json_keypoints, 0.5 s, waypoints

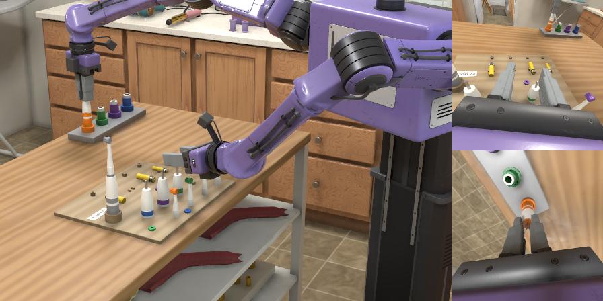R 409 -741 126, 0 0 -100, -15 99 0, 15. L 453 -233 122, 14 -96 -25, -99 -15 -1, 42. Base. Camera 1300 1019 742, -57 -73 -37, -79 62 0
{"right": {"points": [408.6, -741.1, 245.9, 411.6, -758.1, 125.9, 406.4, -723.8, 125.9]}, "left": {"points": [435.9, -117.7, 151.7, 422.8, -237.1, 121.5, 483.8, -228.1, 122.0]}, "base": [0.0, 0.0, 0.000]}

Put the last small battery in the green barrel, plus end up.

{"right": {"points": [408.9, -740.9, 246.6, 412.9, -764.3, 126.6, 405.8, -717.1, 126.7]}, "left": {"points": [436.0, -117.7, 151.6, 422.8, -237.2, 121.4, 483.8, -228.1, 122.0]}}
